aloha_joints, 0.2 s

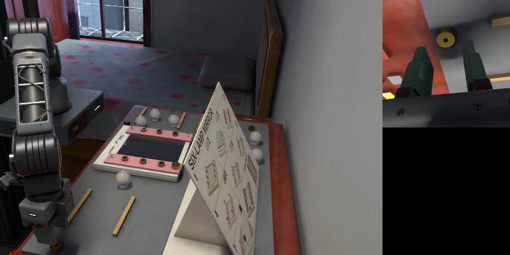R joints 59 57 62 0 61 -59, 368 -505 65, 0 1 -100, 0 100 1, 37. Torso joints 440. Base. Camera 716 -966 599, -13 87 -47, 98 18 6
[1.024, 0.993, 1.085, 0.004, 1.072, -1.028, 0.40, 0.440, 0.000, 0.000, 0.000]

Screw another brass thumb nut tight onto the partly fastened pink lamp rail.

[1.023, 1.028, 1.078, 0.000, 1.046, -1.357, 0.40, 0.440, 0.000, 0.000, 0.000]
